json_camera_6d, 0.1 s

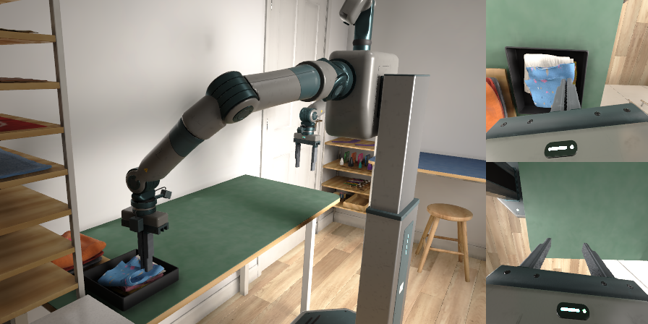R 312 23 1901, -3 97 24, -73 -18 66, 80. L -276 297 1083, -2 97 23, 90 12 -42, 3. Base. Camera 1396, 2 -97 -24
{"right": {"position": [0.312, 0.023, 1.901], "rotation": [-0.680, 0.156, -0.717, -0.733, -0.179, 0.656], "gripper": 0.080}, "left": {"position": [-0.276, 0.297, 1.083], "rotation": [0.432, -0.201, 0.879, 0.901, 0.118, -0.417], "gripper": 0.003}, "base": [0.000, 0.000, 0.000]}

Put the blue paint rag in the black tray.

{"right": {"position": [0.312, 0.023, 1.901], "rotation": [-0.679, 0.157, -0.717, -0.733, -0.179, 0.656], "gripper": 0.080}, "left": {"position": [-0.270, 0.290, 1.088], "rotation": [0.460, -0.198, 0.866, 0.888, 0.123, -0.444], "gripper": 0.004}, "base": [0.000, 0.000, 0.000]}
